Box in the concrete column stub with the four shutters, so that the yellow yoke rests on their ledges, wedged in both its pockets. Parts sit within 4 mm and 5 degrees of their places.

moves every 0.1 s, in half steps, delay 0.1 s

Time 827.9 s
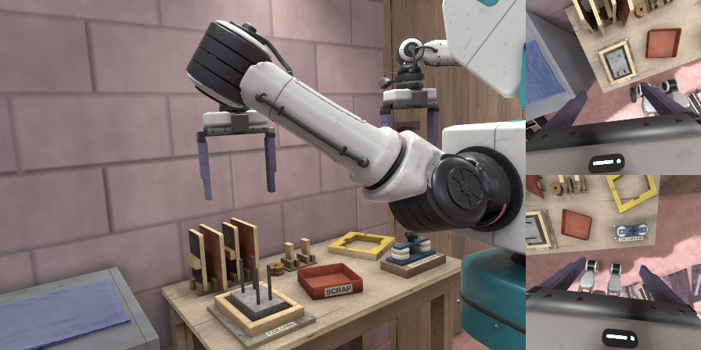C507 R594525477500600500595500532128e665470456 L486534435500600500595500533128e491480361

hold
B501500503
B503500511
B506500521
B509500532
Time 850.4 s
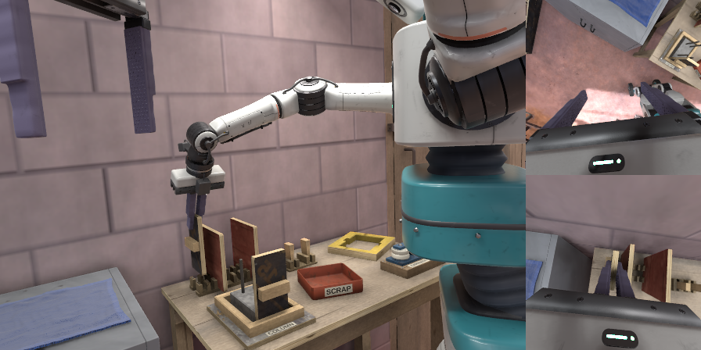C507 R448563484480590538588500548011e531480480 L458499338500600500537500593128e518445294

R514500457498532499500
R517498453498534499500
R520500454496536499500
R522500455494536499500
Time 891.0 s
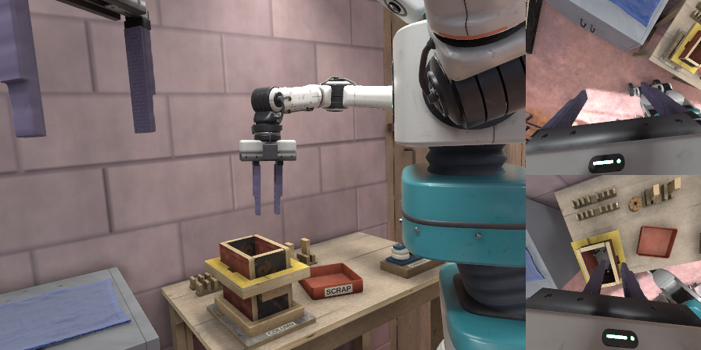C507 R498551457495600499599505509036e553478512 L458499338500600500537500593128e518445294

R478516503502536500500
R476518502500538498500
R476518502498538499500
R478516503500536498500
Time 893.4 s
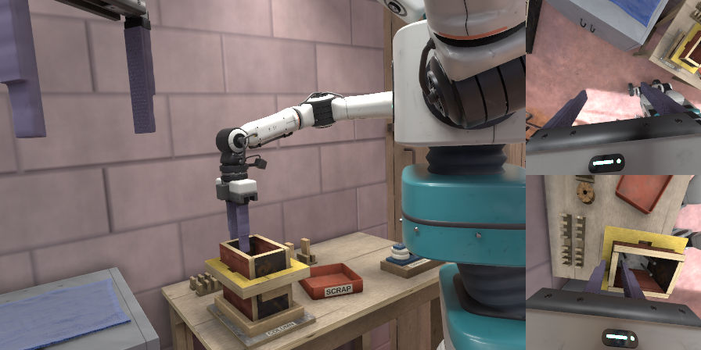C507 R481573460500600500553500415034e542489501 L458499338500600500537500593128e518445294

hold
hold
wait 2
R500498500498500500500
R498496499499500502500
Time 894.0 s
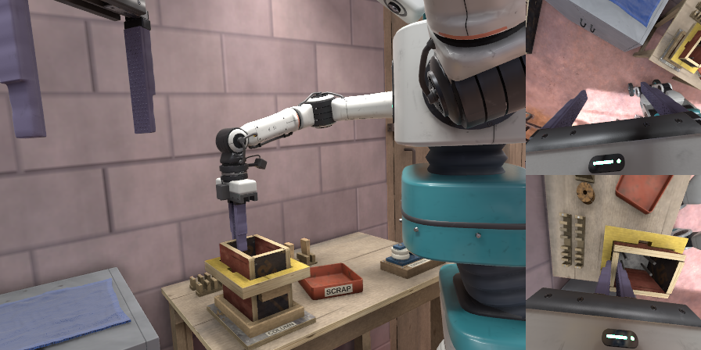C507 R481573460500600500553500415011e542489501 L458499338500600500537500593128e518445294

hold
R495496497499500502500
R497498497
hold
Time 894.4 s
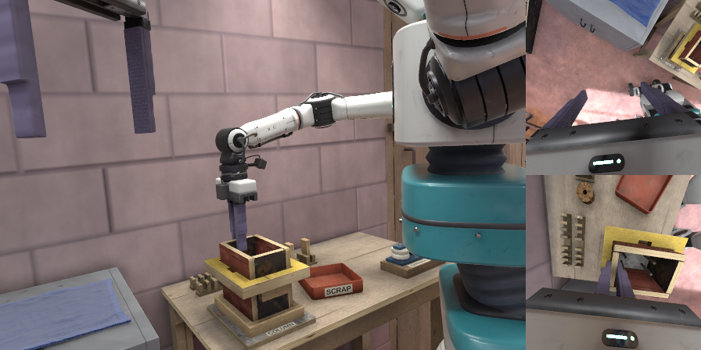C507 R481573460501600500553500415011e542489501 L458499338500600500537500593128e518445294

R498500499
hold
hold
R498498499499500502523
hold
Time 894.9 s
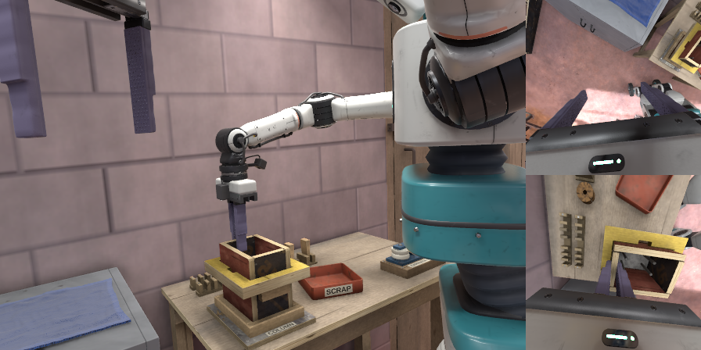C507 R481573460500600500553500415011e541489501 L458499338500600500537500593128e518445294

hold
hold
hold
hold
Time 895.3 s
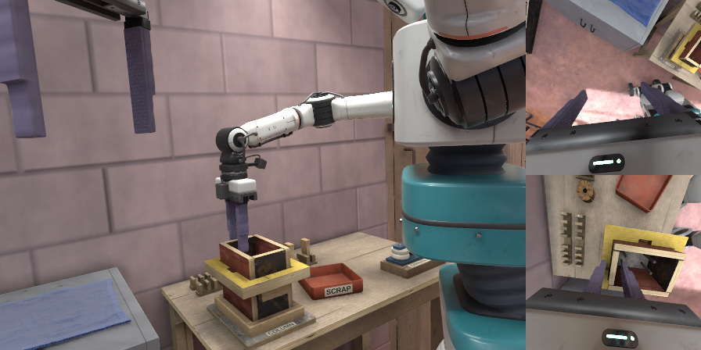C507 R481572459499600500553500415034e542489501 L458499338500600500537500593128e518445294

hold
R500498500
R500492500
R500476500
R502464501500500500521
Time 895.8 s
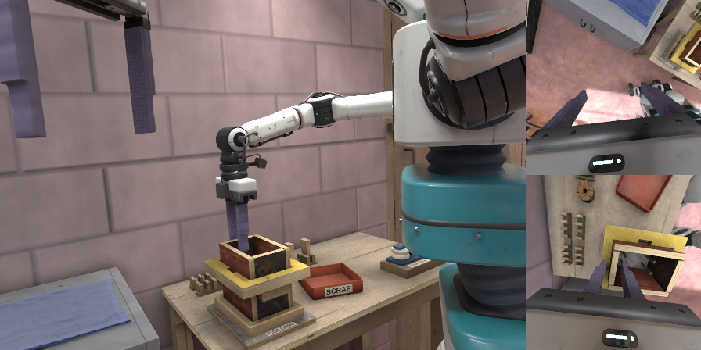C507 R481572460499600500553500415034e542489501 L458499338500600500537500593128e518445294

R506454507
R512450516
R527454535
R543464557
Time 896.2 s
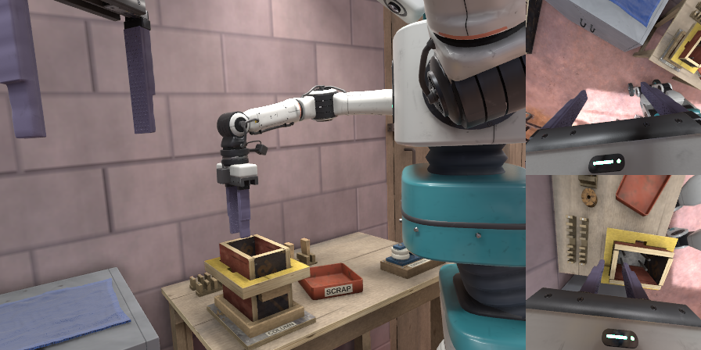C507 R482562461499600499553500415053e544484504 L458499338500600500537500593128e518445294

R555482571
R558498578
R559514580
R558526576e569508545
